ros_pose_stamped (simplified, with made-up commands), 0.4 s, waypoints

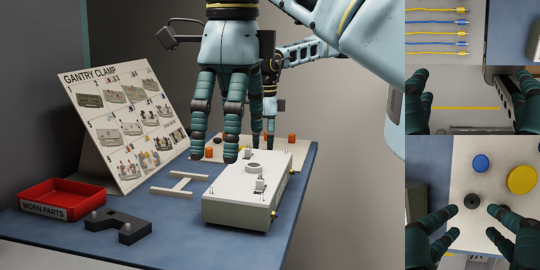R 404 -239 50, 0 0 -100, 17 -98 0, 37, tips 18 -26 131, 19 27 131, -19 27 131, -19 -27 131. L 329 365 238, 0 0 -100, 0 -100 0, 112, tips 19 66 131, 19 -66 131, -19 -66 131, -19 66 131. Base. Camera 200 834 370, 32 -91 -26, -94 -33 0
right_pose: {position: {x: 0.4043, y: -0.2386, z: 0.0499}, orientation: {x: 0.996, y: 0.088, z: 0.002, w: 0.000}}
right_gripper: {position: 0.0373}
right_thumb: {thumb_x: 0.0184, thumb_y: -0.0264, thumb_z: 0.1310}
right_index: {index_x: 0.0186, index_y: 0.0271, index_z: 0.1310}
right_middle: {middle_x: -0.0186, middle_y: 0.0271, middle_z: 0.1312}
right_ring: {ring_x: -0.0186, ring_y: -0.0267, ring_z: 0.1311}
left_pose: {position: {x: 0.3294, y: 0.3651, z: 0.2382}, orientation: {x: 1.000, y: 0.000, z: -0.001, w: 0.000}}
left_gripper: {position: 0.1117}
left_thumb: {thumb_x: 0.0186, thumb_y: 0.0661, thumb_z: 0.1310}
left_index: {index_x: 0.0186, index_y: -0.0661, index_z: 0.1310}
left_middle: {middle_x: -0.0186, middle_y: -0.0661, middle_z: 0.1310}
left_ring: {ring_x: -0.0186, ring_y: 0.0661, ring_z: 0.1310}
base: {forward: 0.0000, left: 0.0000, turn_left: 0.000}

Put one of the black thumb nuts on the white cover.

right_pose: {position: {x: 0.4038, y: -0.2382, z: 0.0186}, orientation: {x: 0.996, y: 0.087, z: 0.002, w: 0.000}}
right_gripper: {position: 0.0350}
right_thumb: {thumb_x: 0.0184, thumb_y: -0.0238, thumb_z: 0.1311}
right_index: {index_x: 0.0186, index_y: 0.0244, index_z: 0.1310}
right_middle: {middle_x: -0.0186, middle_y: 0.0244, middle_z: 0.1311}
right_ring: {ring_x: -0.0186, ring_y: -0.0240, ring_z: 0.1311}
left_pose: {position: {x: 0.3293, y: 0.3649, z: 0.2382}, orientation: {x: 1.000, y: 0.000, z: 0.000, w: 0.000}}
